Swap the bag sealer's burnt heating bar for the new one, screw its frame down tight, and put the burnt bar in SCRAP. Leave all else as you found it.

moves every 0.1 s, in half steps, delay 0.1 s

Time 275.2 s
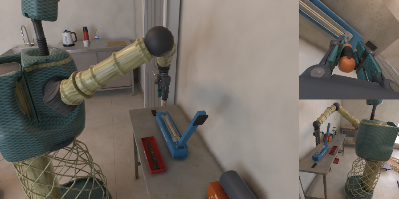C528 R519662555500600500436500576031e506547449

R513498492499400497500e517536474
R515500494498400499500e516536478
R516500497500402500500e515536482
R516500501500402500500e513534486
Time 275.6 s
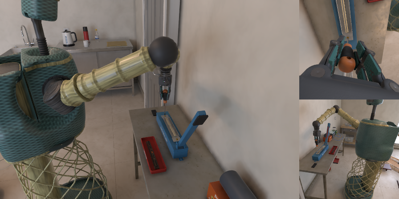C528 R522661553500600500401500510031e510555443

R516500503501400498500e514532490
R515500507501400498500e513530494
R514500509501400498500e511528499
R512500515501400498500e511528504
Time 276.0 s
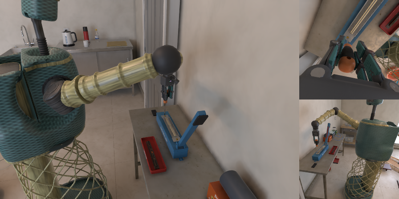C528 R525662554500600500421500439031e513563440

R509498516501400498500e511524506
R507498517499400497500e510524508
R503500516498400499500e511526506
R500500519500398500500e510524508
